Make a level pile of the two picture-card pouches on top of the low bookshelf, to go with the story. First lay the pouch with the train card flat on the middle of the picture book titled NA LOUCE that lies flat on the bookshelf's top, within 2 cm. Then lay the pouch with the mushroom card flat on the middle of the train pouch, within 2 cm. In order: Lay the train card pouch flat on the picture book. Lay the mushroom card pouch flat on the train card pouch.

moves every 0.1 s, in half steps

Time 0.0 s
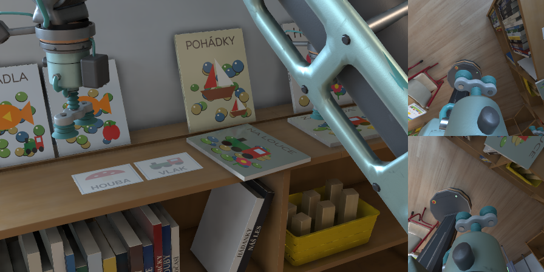C523 R557584477500600501532499595040e553474424 L461562405500600500533500594040e507491342

hold
R488506508500504500500 L500500500
R469514522500510500500
R446522537500514500500
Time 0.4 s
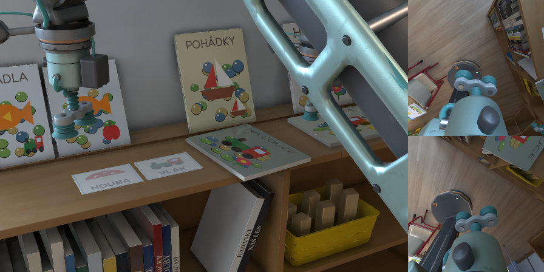C523 R553586479500600501535499594040e551475426 L461562404500600500533500594040e507491342

R431528548500518500500
R424532554500522500500
R422534554500522500500
R422534553502522501500
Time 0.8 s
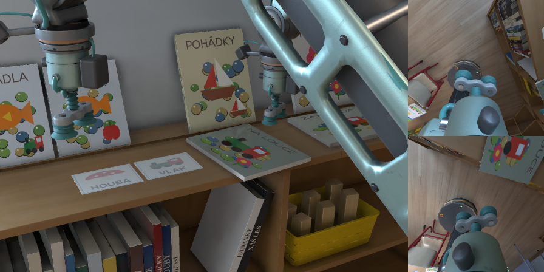C523 R535594492501600500551500586040e544483438 L461562405500600500533500594040e507491342

R424534552502522501500
R424536554500522500500
R422536554501522502500
R424536552501522502500
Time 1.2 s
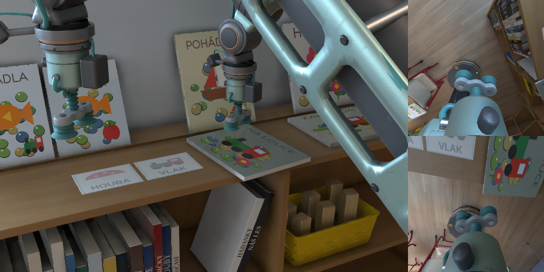C523 R517602503501600500565500576040e538492449 L461562405500600500533500594040e507491342

R424538552502522501500
R424540554502522501500
R424542554501522502500
R426544551501522502500
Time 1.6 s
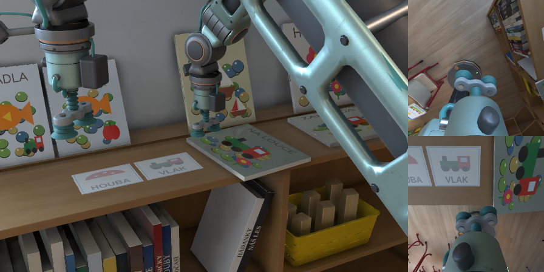C523 R502610513500600500575500566040e534506461 L461562405500600500533500594040e507491342

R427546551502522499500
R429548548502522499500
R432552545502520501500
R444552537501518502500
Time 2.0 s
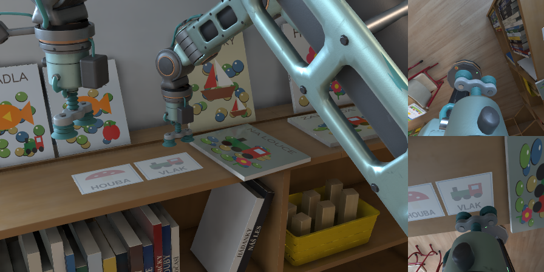C523 R485622525501600500586499551040e531526472 L461562405500600500533500594040e507491342

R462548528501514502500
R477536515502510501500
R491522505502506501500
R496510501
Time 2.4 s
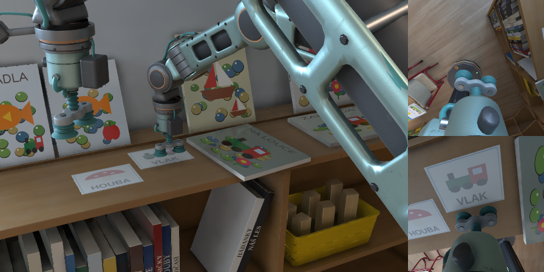C523 R481629528501600500589499545040e530539476 L461562405500600500533500594040e507491342

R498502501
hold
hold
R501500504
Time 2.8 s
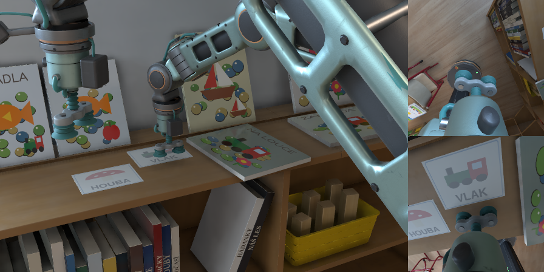C523 R481630528500600500589500545040e530539476 L461562405500600500533500594040e507491342

R503504524
R505512544
R504528547
R503538537
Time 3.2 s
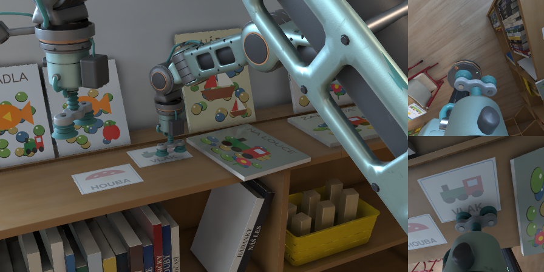C523 R482634536500600500589500545040e533550480 L461562405500600500533500594040e507491342

R502534520
R502524506500500500460
R500514500
hold
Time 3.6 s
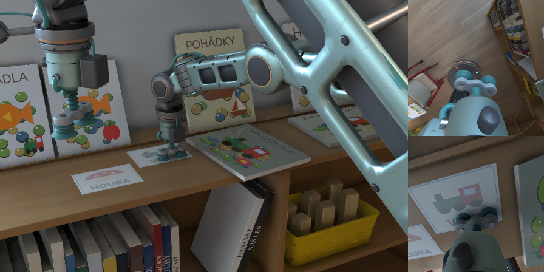C523 R482638538500600500589500545040e535561482 L461562404500600500533500594040e507491342

hold
hold
hold
hold
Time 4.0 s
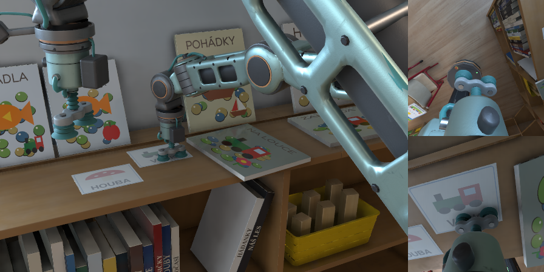C523 R482638538500600500589500545000e535561481 L461562404500600500533500594040e507491342

R502476499
R504454501
R511446501
R517454501
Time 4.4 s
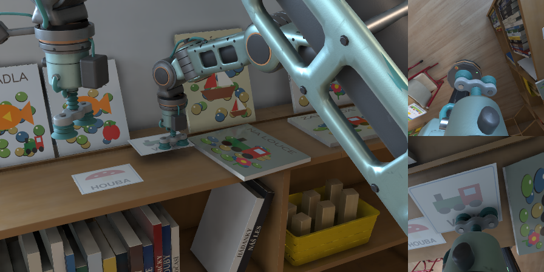C523 R483631538500600500589500545000e535551482 L461562405500600500533500594040e507492342

R513472500500502500500
hold
hold
hold
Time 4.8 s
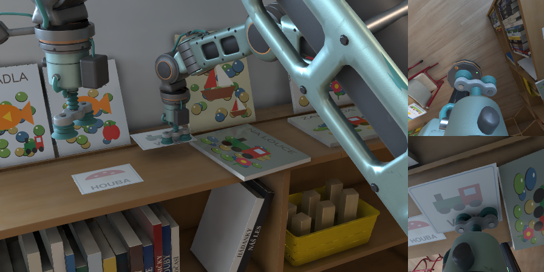C523 R485627539500600500590500544000e535546481 L461562405500600500533500594040e507491342

R528500502500498500500
R560498505500496500500
R581496507500496500500
R595496509500496500500
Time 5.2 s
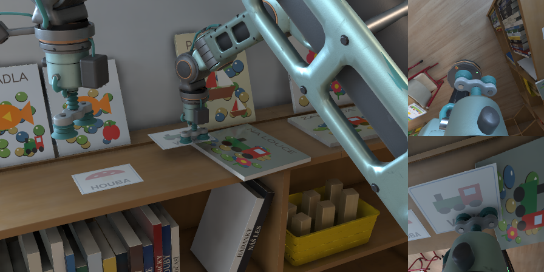C523 R496627540500600500589500546000e538536482 L461562405500600500533500594040e507491342

R597496511500494500500e520454504
R598498508498494499500
R598500508498496499500
R598502508500496500500
